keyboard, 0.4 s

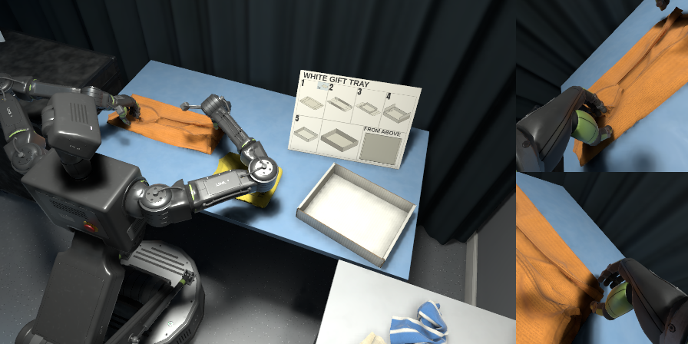R -144 1029 1089, 1 99 11, 4 -11 99, 40, tips 15 19 125, 21 74 126, 4 74 125, -12 75 121, -27 77 109. L -482 1048 1114, 3 100 7, -52 8 -85, 27, tips 15 -26 124, 21 -68 126, 4 -68 125, -13 -68 121, -27 -70 109. Base. Camera 1892, 1 78 63, 100 -1 0

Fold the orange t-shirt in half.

R> a1 r12 w13 k2 q15 x1 L> d5 r11 s6 k1 e3 j1
